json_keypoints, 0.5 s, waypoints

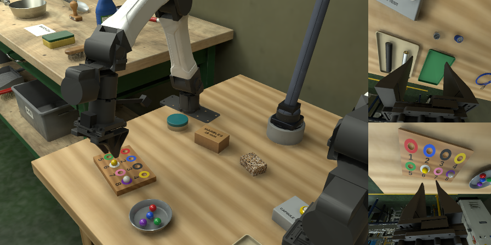R 420 -234 65, 25 3 -97, -14 99 0, 29. L 397 294 111, -2 -2 -100, -1 100 -2, 75. Camera 855 367 599, -64 -55 -53, -66 76 0
{"right": {"points": [390.4, -238.5, 181.4, 424.0, -258.4, 65.3, 417.0, -210.2, 65.2]}, "left": {"points": [399.5, 296.1, 231.0, 396.1, 341.6, 110.3, 397.0, 246.6, 111.8]}}

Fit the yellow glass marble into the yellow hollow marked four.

{"right": {"points": [387.3, -245.8, 163.8, 415.9, -264.8, 46.3, 406.4, -217.0, 46.3]}, "left": {"points": [399.5, 296.0, 231.0, 396.1, 341.5, 110.3, 397.0, 246.6, 111.8]}}
